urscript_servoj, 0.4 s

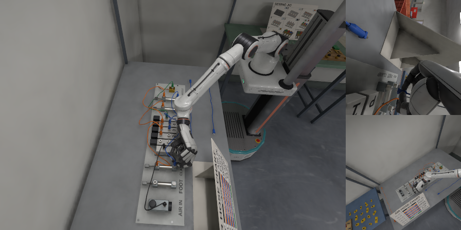R joints -40 68 57 -76 -55 10, 626 698 89, 53 66 -53, -77 64 4, 0, tips 24 52 154, 26 79 157, 9 64 89, -14 61 79, -31 60 72. Torso joints 558. Base. Camera 667 1008 903, -2 -60 -80, -100 -4 6
servoj([-0.6943, 1.1811, 0.9985, -1.3265, -0.9542, 0.1758])
rq_move(255)
set_thumb([0.024, 0.052, 0.154])
set_index([0.026, 0.079, 0.157])
set_middle([0.009, 0.064, 0.089])
set_ring([-0.014, 0.061, 0.079])
set_little([-0.031, 0.060, 0.072])
set_torso([0.558])
set_base([0.000, 0.000, 0.0000])

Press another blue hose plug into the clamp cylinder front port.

servoj([-0.6938, 1.1877, 1.0009, -1.3195, -0.9544, 0.1649])
set_thumb([0.025, 0.058, 0.151])
set_index([0.027, 0.073, 0.153])
set_ring([-0.015, 0.061, 0.079])
